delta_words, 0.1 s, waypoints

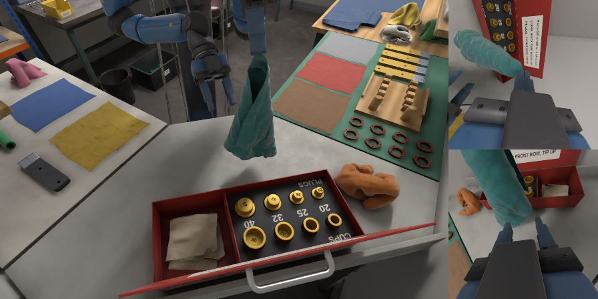R -15 415 503, 30 57 -76, -93 0 -37, 50. L 58 221 428, 9 70 -71, -9 -71 -70, 0. Base. Camera 625, -1 77 64, 100 2 0

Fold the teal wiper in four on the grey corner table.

R right 0 tipaway 0 L away 1 tipnear 1 ccw 4 tipleft 4 open 1 B500500500
